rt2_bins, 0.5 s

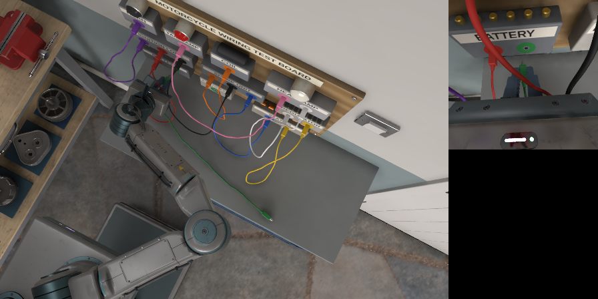R 670 72 108, 74 -1 -68, -1 -100 0, 11. Base. Camera 398 -256 1335, 14 7 -99, 45 -89 0

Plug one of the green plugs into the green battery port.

0 129 128 130 128 128 128 254 128 128 128
